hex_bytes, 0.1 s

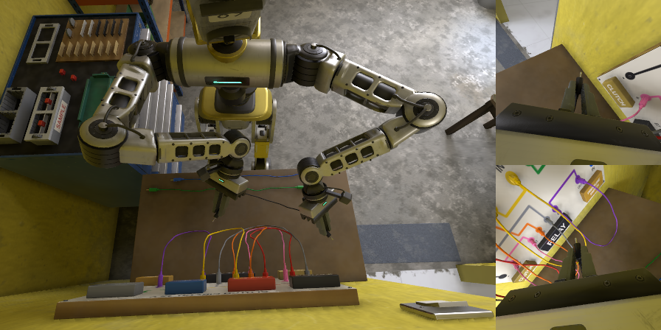R -83 707 132, -25 69 -68, -81 24 54, 12. L 234 760 84, 33 69 -65, -74 -24 -63, 12. Base. Camera 952, 0 93 36, 100 0 0

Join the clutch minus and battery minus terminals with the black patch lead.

8026DC79D8AC7BB7BDFF982E87180D7467D8853FEE800800800
